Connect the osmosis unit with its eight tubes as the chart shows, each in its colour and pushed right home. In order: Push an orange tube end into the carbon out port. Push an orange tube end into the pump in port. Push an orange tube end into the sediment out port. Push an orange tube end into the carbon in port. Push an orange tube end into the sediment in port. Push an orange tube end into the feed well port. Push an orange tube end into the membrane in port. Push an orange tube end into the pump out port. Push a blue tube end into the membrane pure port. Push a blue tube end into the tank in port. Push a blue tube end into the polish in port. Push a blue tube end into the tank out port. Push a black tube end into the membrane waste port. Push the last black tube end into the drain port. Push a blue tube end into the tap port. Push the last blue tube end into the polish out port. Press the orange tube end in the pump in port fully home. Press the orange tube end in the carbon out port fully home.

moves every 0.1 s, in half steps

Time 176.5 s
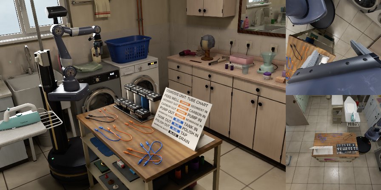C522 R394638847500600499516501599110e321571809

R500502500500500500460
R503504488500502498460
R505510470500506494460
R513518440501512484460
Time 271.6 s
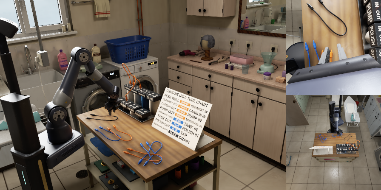C522 R434708676478585547571481568028e409587626

R502554406508526542500
R501556428507520532500
R500552450503514522500
R501540474499508512500
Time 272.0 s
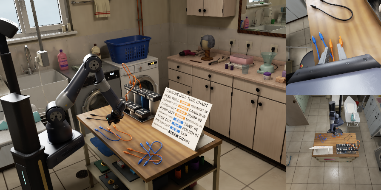C522 R434719660465575557584498554028e426597618

R500524490
hold
R500504498500500500500
hold
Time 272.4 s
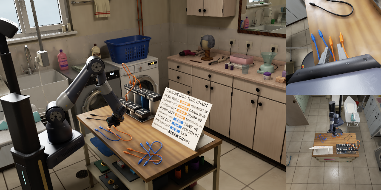C522 R434722659464574557585500553028e429599617

R500502500
R496504504498500498494
R490512512496502498500
R481520519492502496500
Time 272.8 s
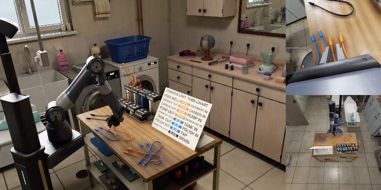C522 R433723660465575556585500553022e428599619

R475528525490502494500
R475530525492502494500
R483530519494502498500
R490524512
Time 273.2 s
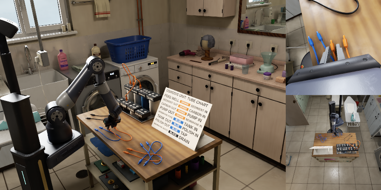C522 R429728664469579552586500552022e427601626

R496520508
R498512504
hold
hold
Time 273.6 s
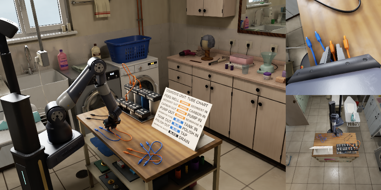C522 R428731666469580552586500551022e429603628

R498502500500500498478
hold
hold
hold
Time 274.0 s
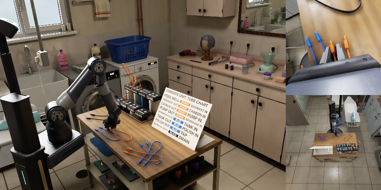C522 R428731666469580552586500551022e428603628

hold
hold
hold
hold
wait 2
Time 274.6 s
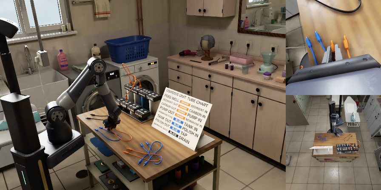C522 R428731666469580552586500551013e428603628

R502494498500498498500
R504480498498494494500
R504460496497488484500
R504442496495480474500
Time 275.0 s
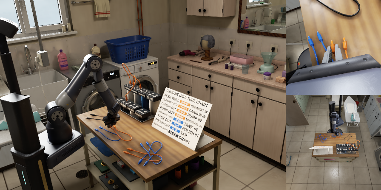C522 R429725665473583548582493557013e424598626

R506432498493474466500
R506426502492468460500
R504420504490464456500
R502420506490466454500
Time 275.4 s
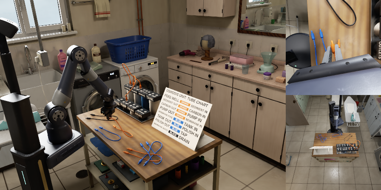C522 R430710666488591539563477574013e404583622

R500420508492466454500
R498420510492464454500
R496422508490464454500
R496422508490466456500
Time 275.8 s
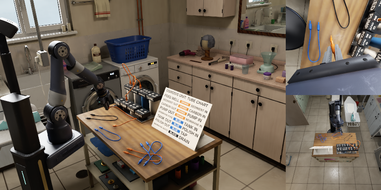C522 R430690668515594532526465590013e382573613

R494422510490464456500
R494424510492466456500
R494422508492464454500
R492422508490464454500
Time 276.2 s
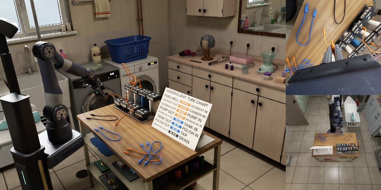C522 R428674669535588533493468594013e366571600

R492424508490466454500
R492418508492468456500
R492408512493472466500
R491402522495480476500
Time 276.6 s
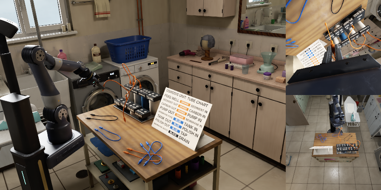C522 R426653672554575538460482590013e358572585

R488420548497488484500
R483442575498492490500
R482486597498496494500
R479522609500496494500
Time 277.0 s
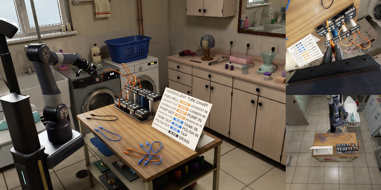C522 R423643690558572539455488588013e362571590

R482562603500494494500
R484588589500494494500
R495600572500494494500
R509604566500494494500
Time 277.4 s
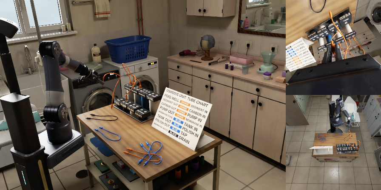C522 R421661709560569542451490586013e369572614

R533594571500494494500
R555572578500494494500
R577548583498494494500
R589524584500496494500
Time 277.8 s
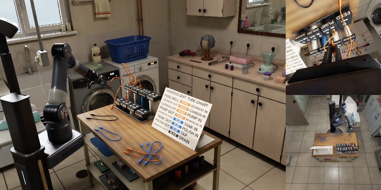C522 R434674727561567543447494584013e377581638

R599512584500496494500
R603508584500494492500
R603506580500494492500
R605506578500494494500
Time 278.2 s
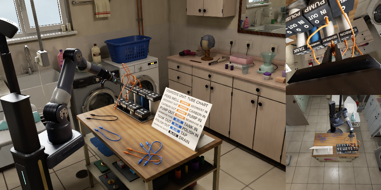C522 R455676746562564545443497582013e388592653

R605508576500494494500
R603510572500496492500
R593514564500496494500
R576518551502496496500
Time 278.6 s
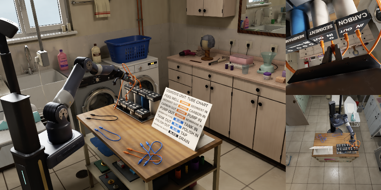C522 R475678761563562546441500580013e400609664

R551516532502498496500
R529512515
R512504505
hold
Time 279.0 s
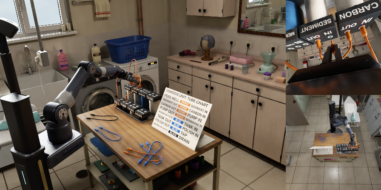C522 R481680765564561547440501580013e404618668

hold
hold
hold
R500502498
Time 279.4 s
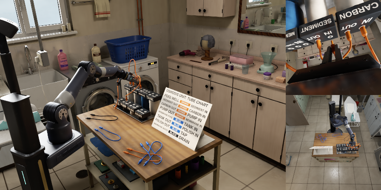C522 R481680764564561547440501580013e404618668

hold
hold
hold
hold
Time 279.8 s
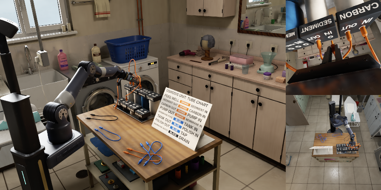C522 R481680764564561547440501580013e404618668

R502506498
R502510498
R500514498498500498500
R500516498
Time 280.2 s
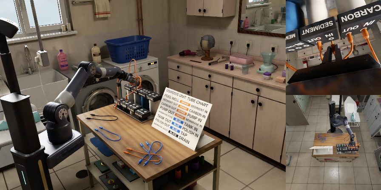C522 R481683764564561547440502580013e404618668

R500516500
R500512498
R500508498
R500506498
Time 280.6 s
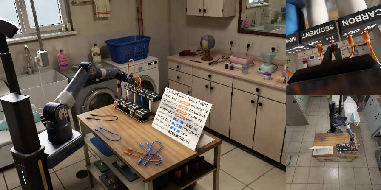C522 R481685764564560547440502580013e405619669

hold
hold
R500516498
R500526498
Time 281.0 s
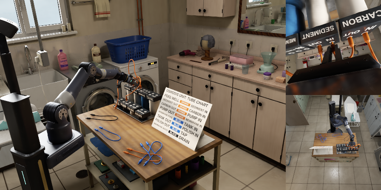C522 R481686764565560547440502580013e405620669

R502532498
R502534498
hold
hold
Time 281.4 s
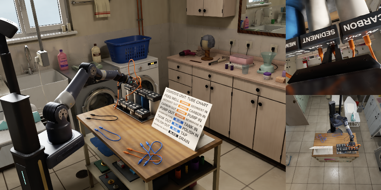C522 R481688764565559548440502580013e405621669

R500514498
R500504498
R500500498
R500496498
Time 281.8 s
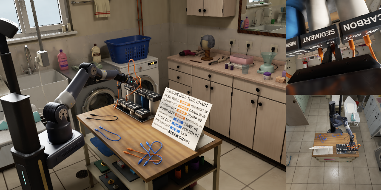C522 R481688764564560547440502580013e405621669

R500494498
hold
hold
R500494498500500500515
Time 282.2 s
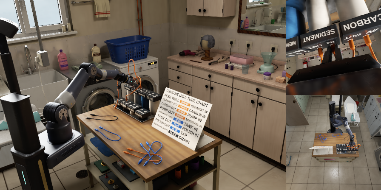C522 R481687764564561546440502580014e405621669

hold
hold
hold
R494502496
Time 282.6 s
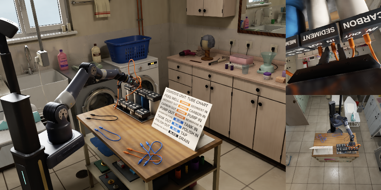C522 R481687764564561546440502580028e405620669

R487498487
R467490475
R444482458498500502500
R422480441492502510500
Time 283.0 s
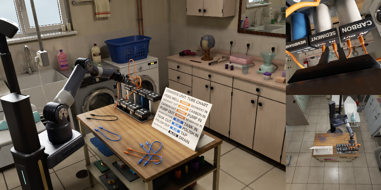C522 R472684757563562546440502580028e401611665

R405482430481502519500
R395492432471502527500
R388506439462502536500
R388528459456502542500
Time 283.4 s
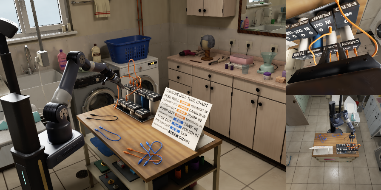C522 R449683744548583528441507580028e391598658

R390550487456502544500
R406570504460502540500
R429580511469500533500
R458572510479500521500
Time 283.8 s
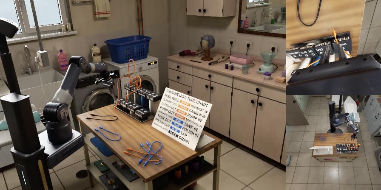C522 R431698745524597504439512578028e390609668

R482548505490500512500
R492526500496500506500
R498512498
R500504500
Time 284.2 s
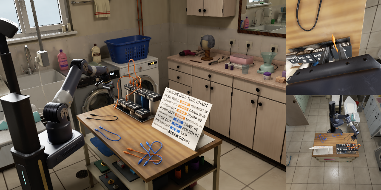C522 R429702745521598500439513578028e391614672

hold
hold
R500516496
R502534494
R504552492502498498500
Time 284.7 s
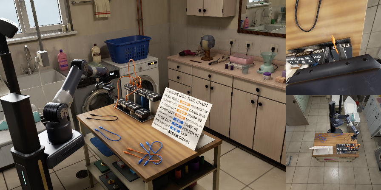C522 R430706745521598500439513578028e391616672

R504562490
R510562494
R516556503502498500500
R518546505
